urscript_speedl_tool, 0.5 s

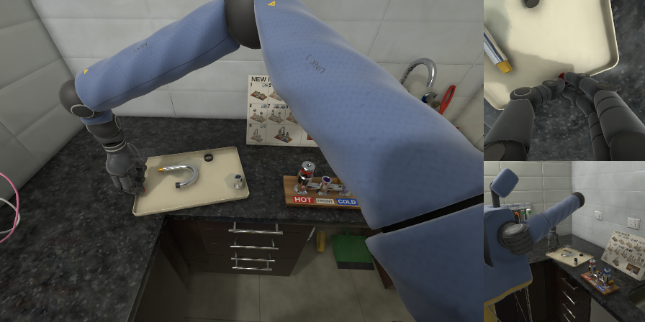R -375 583 472, 0 100 -1, -26 -1 -97, 0, tips 0 -10 176, 15 9 179, -15 6 177. Base. Head -6 44. Camera 620, 0 70 72, 100 0 0

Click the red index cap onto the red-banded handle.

speedl(in_tool([0.024, -0.007, -0.037, -0.01, -0.01, 0.05]), a=5)
rq_move(255)
set_thumb([0.000, 0.000, 0.000])
set_index([0.000, 0.000, 0.000])
set_middle([0.000, 0.000, 0.000])
set_base([0.000, 0.000, 0.000])
set_head([0.00, 0.00])
